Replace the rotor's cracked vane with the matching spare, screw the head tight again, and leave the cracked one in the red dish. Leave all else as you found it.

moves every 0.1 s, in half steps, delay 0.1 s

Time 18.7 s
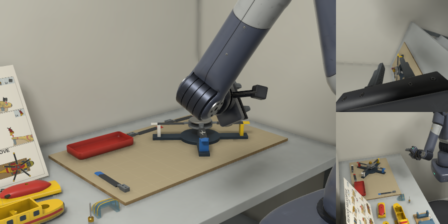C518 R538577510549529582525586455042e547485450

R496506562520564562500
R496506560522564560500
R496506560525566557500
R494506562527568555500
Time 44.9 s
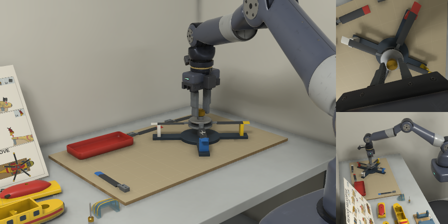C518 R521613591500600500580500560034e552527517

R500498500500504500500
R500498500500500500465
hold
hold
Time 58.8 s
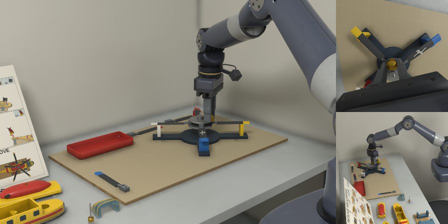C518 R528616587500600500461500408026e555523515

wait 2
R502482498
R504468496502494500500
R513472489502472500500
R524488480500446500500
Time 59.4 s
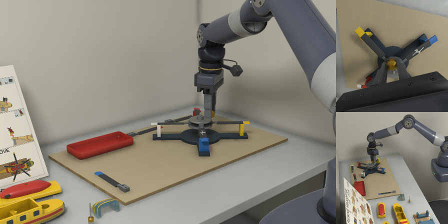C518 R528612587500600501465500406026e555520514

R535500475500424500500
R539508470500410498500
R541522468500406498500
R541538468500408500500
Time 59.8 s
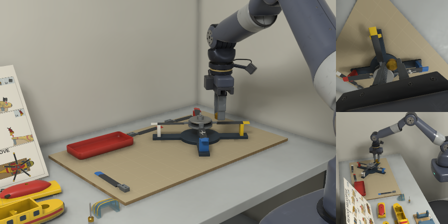C518 R535613581500600500524500403026e559515511

R533560473500424500500
R524572478500442500500
R515564487500468500500
R507544495500488500500
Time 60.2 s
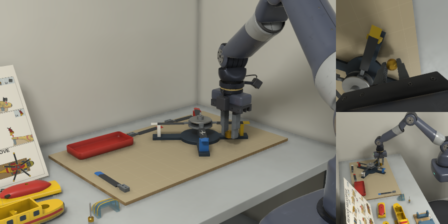C518 R542627576500600499569500427026e561515512

R500520498
hold
hold
R500498500502500500511
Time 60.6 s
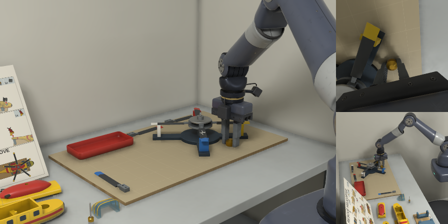C518 R542631576500600500570500429026e561518514

hold
hold
R502498498
hold
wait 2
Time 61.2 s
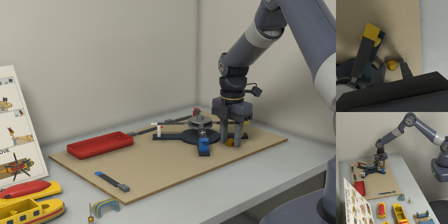C518 R542631576500600500570500429037e561518514

R500470498
R498438500502498498500
R487416511513484489500
R474412524526470476500
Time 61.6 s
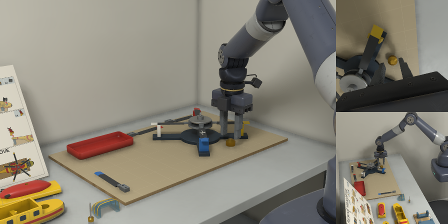C518 R542623576501600502572501430037e561514512

R458424538541456468500
R445444547554446465500
R441464549559446472500
R441474547560446478500
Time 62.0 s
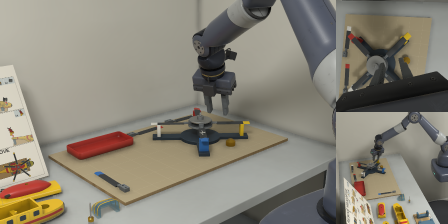C518 R532608585517591538591500459037e554507502

R450490535550456485500
R462504522537468492500
R479510512520480498500
R494504503
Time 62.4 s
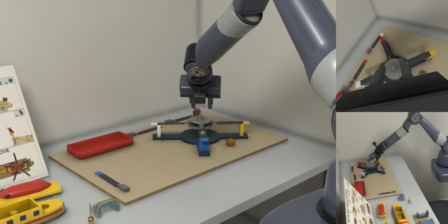C518 R522607592509572569599500487037e548507499

R502500500502500500500
hold
hold
R502512498
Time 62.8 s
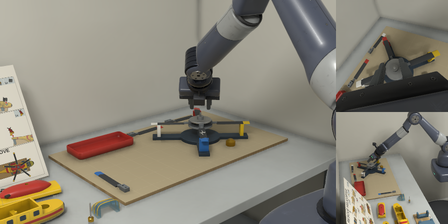C518 R521607593508571570599500488037e548507500

R504526500
R502530500
R502526500
R502514498
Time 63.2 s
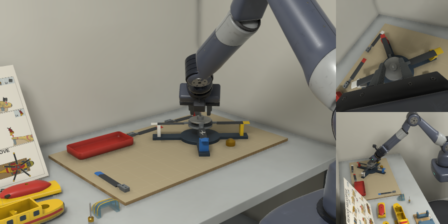C518 R522613593509571570599500488037e547510502

hold
R502498498
R500498498500500500463
hold
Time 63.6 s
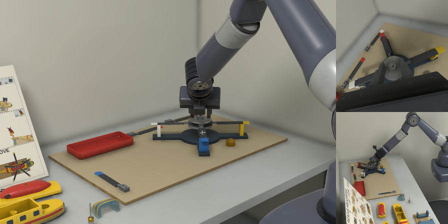C518 R522614593508571570599500488037e547511502

hold
hold
hold
hold
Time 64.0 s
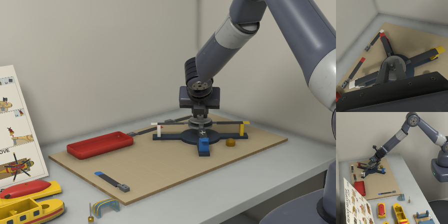C518 R522614593509571570599500488018e546511502

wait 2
R502482500
R502464498
R498454496
R489458489
R465468470
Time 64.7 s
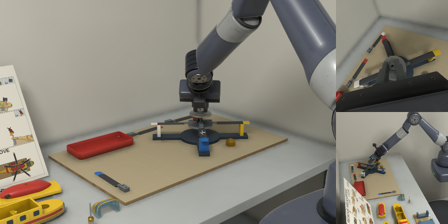C518 R522608593509571570599500488018e548508500

R446486453
R433508443
R429528441
R439550448
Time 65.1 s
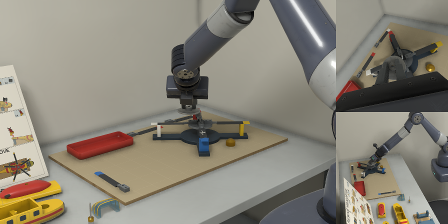C518 R511605584509571570599500488018e543506494

R448566455
R467574471
R482576482
R493560491
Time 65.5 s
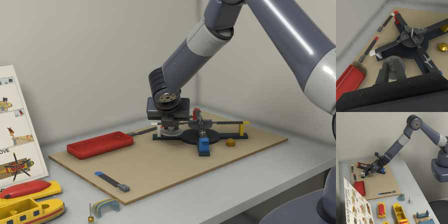C518 R499619575509571570599500488018e533513494

R498538496
R502516498
hold
hold
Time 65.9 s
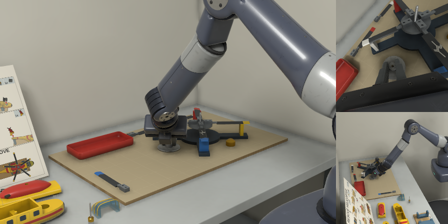C518 R498628574509571570599500488018e529519496

hold
R504500500500500500511
hold
hold
hold
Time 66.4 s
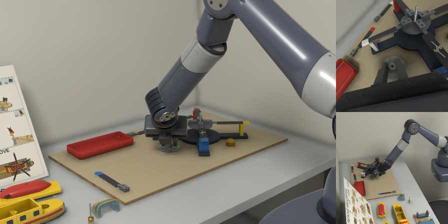C518 R498628574509571570599500488028e529519496

R500498498
hold
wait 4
R504498500
hold
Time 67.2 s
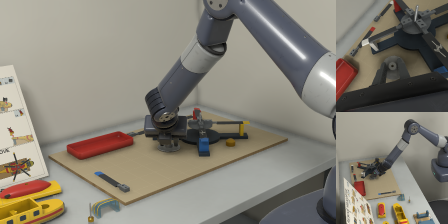C518 R498628574509571570599500488029e529519496

hold
hold
R502472500500500500497
R504446500
R517428508496498502500
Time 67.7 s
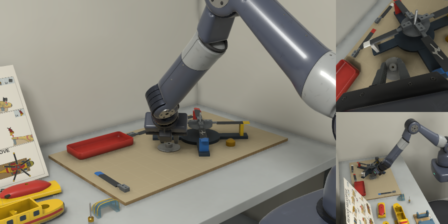C518 R498625574509571570599500488026e530518496

R533428517492494501500
R551440529488492503500
R569458537484490502500
R578474544482488500500
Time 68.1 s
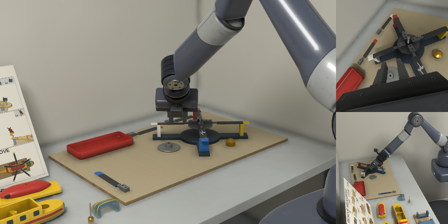C518 R507611579505576565600500493026e539508494

R574486541482488500500
R557502530486492501500
R538510518492494499500
R519508508496496500500
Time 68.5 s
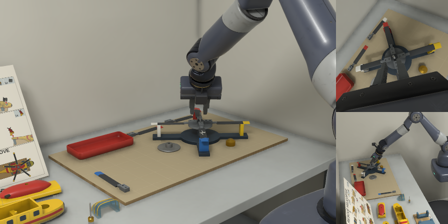C518 R521610586500583556600500500026e551505498

R506502503
hold
hold
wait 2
R502514496
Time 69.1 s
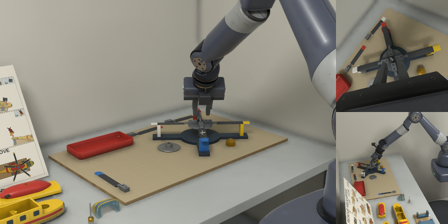C518 R522611587499584555600500501026e552505500

R500528496
R500534496
R500526498
R502514498
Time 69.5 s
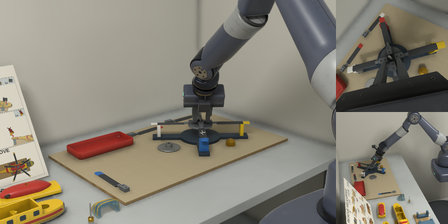C518 R522617587499584555600500501026e551508502

hold
R502498498
R502498498500500500474
hold
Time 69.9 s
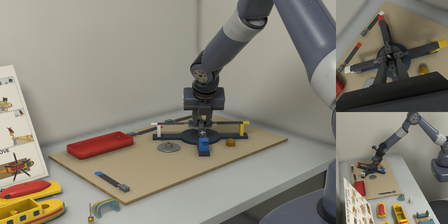C518 R522618587499584555600500501026e550509502

R500498500
hold
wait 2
R502478498
R500458498
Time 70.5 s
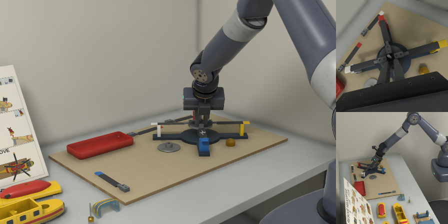C518 R522618587499584555600500501013e550509502

R496448498500502502500
R486450499500506502500
R458462496499518506500
R427478491501528512500
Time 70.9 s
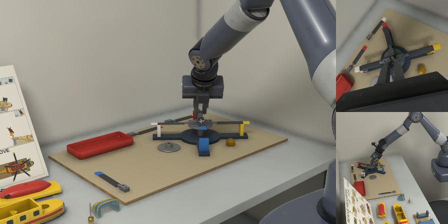C518 R520608587500584555600501499013e551504498

R405492489502536516500
R394496490504540518500
R392502490506540519500
R394506490508540519500
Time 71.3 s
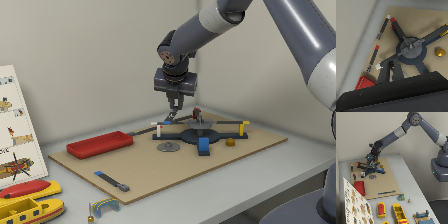C518 R501605585505583555596512474013e541509497

R394512490508540519500
R394520490508540517500
R398530490511538515500
R406540491511536515500
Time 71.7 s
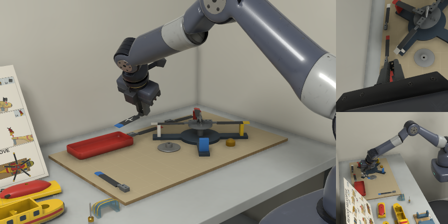C518 R477608583511581558581526448013e526524497

R436550494509526511500
R464554497505514507500
R488532499
R498510498
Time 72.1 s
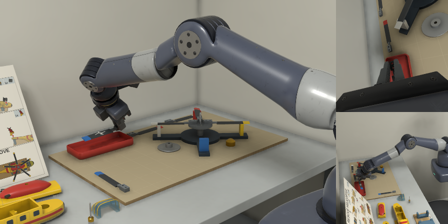C518 R462619581517578560567535434013e514544497

hold
R502498500
hold
R504500500
R504512498500502500500
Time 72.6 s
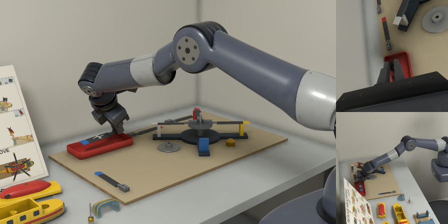C518 R462621581517578560567536434013e514546497

R504524498
R504528498
R504524500
R504514500
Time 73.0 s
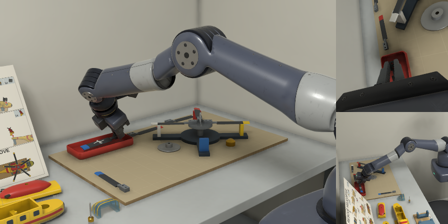C518 R462625581518578560566536434013e513548497

hold
R502496498
hold
R502498498500502500511
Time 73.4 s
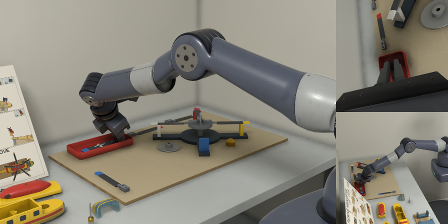C518 R462627581518578560566536434013e513550497

hold
hold
R502498500
hold
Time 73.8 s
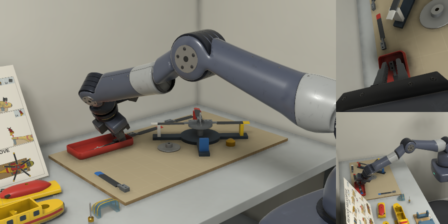C518 R462627581518578559566535433024e513550497

hold
R502470500502500500508
R502444496500502502500
R506438476496512502500
R515452453492528499500
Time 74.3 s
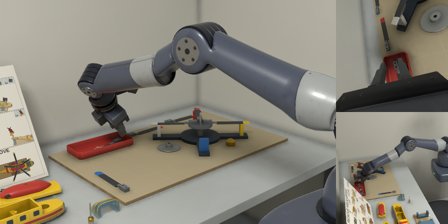C518 R462619580519579559564536432032e514546497

R520466422486548501500
R522476394482566504500
R524486378479574506500
R524492374479578510500
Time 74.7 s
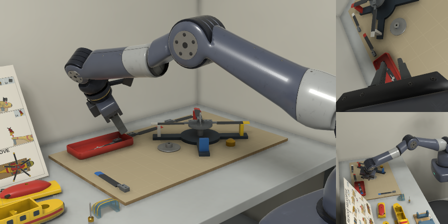C518 R466613562536584539532528410032e512542492

R522498374479578512500
R520502371481578514500
R516508375482578516500
R514512375486578519500
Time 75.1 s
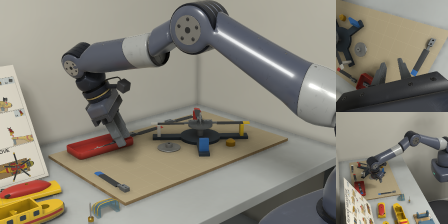C518 R470613535540591505476516404032e513534488

R512520379490576521500
R511526389492572521500
R508536418494554516500
R505542448497536510500
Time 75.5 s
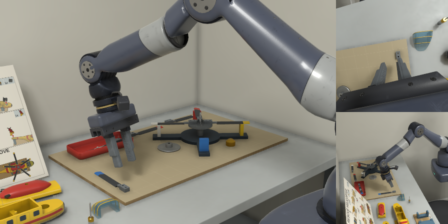C518 R472618511522596482429503430032e519519483

R504528476497518506500
R503508492
R502498498
hold
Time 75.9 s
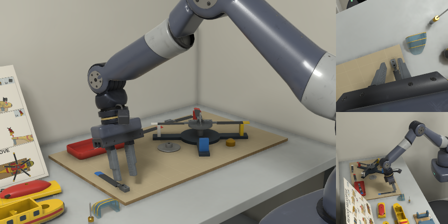C518 R472623506517596479421500438032e520517482

R502502500
R500514500
R500526502
R500530502
R500526500
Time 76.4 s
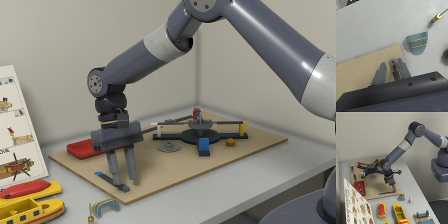C518 R472626506517596478422500438032e518519483

R502514500
hold
hold
R502498498500500500468
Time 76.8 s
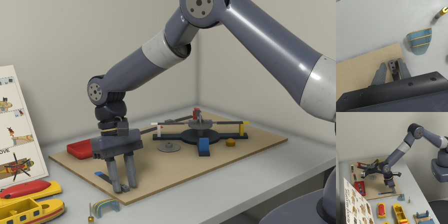C518 R472630507517596478421500438032e517521484

hold
hold
hold
hold
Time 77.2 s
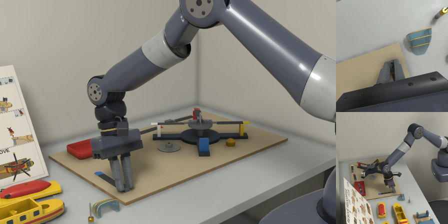C518 R471630507517596478422500438013e517521484

hold
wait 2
R504480502500498500500
R507456507500494500500
R518434522500480500500
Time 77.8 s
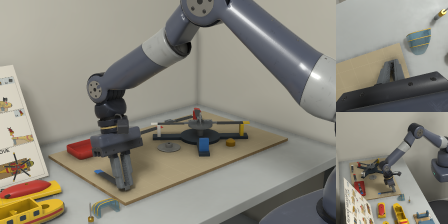C518 R472628507518596479422500437013e518521483

R532422541500462500500
R544426561500446500500
R553440573500434500500
R556452582502428498500
